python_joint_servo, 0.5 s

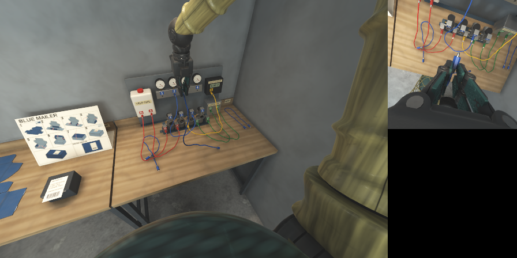R joints 156 13 21 107 -29 -51 29, 712 -147 445, 12 -1 -99, 3 -100 1, 12. Torso joints 757. Base. Head -17 44. Camera 129 -24 760, 69 -21 -69, -29 -96 0
arm.servo_j([2.731, 0.236, 0.359, 1.865, -0.500, -0.889, 0.508])
arm.gripper.move(0.012)
torso.move(0.757)
base.move(0.000, 0.000, 0.000)
head.move(-0.295, 0.767)

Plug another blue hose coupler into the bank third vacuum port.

arm.servo_j([2.579, 0.082, 0.383, 1.893, -0.492, -0.674, 0.621])
arm.gripper.move(0.000)
head.move(-0.294, 0.767)
